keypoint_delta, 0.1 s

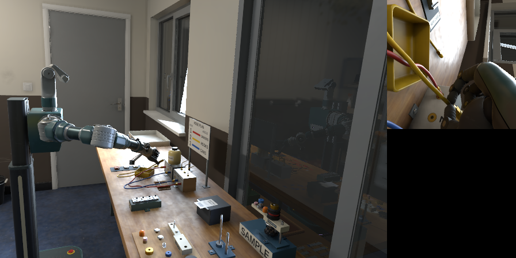R -184 567 1628, 66 69 31, -39 -5 92, 0, tips 19 37 107, 21 53 109, 6 45 63, -11 43 56, -22 41 51. Base. Camera 653, 1 20 98, 100 -5 0

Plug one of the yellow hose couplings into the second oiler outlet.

R504500500496506496493506504t500508495i500492495r500500500l501500501 B500500500
